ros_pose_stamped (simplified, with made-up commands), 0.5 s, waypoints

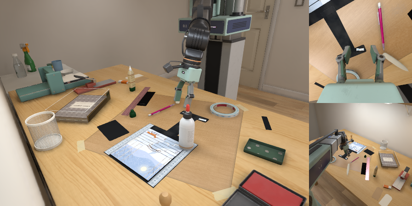R 656 372 58, 25 -7 -97, -24 -97 1, 55. Camera 1151 822 382, -56 -70 -44, -76 64 -5
pose: {position: {x: 0.6560, y: 0.3717, z: 0.0580}, orientation: {x: 0.984, y: -0.118, z: 0.130, w: 0.019}}
gripper: {position: 0.0547}

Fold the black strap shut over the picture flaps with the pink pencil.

pose: {position: {x: 0.6560, y: 0.2930, z: 0.0346}, orientation: {x: 1.000, y: -0.012, z: -0.002, w: -0.001}}
